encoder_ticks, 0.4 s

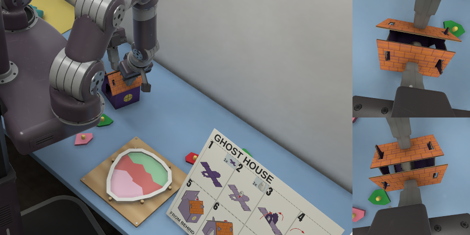R joints -28 36 49 86 -81 -19 22, 358 49 113, 2 38 -93, 100 -3 1, 0. L joints 9 32 62 79 64 28 -164, 362 139 101, -3 -43 -90, -100 4 1, 0. Torso joints 852. Base. Camera -377 -1076 1419, 44 52 -74, 82 -56 10
1734,2463,2601,3031,1125,1828,2294,0,2146,2409,2751,2947,2778,2369,187,0,852,0,0,2048

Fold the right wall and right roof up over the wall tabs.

1747,2480,2646,2977,1167,1787,2240,0,2146,2410,2750,2946,2778,2369,188,0,852,0,0,2048
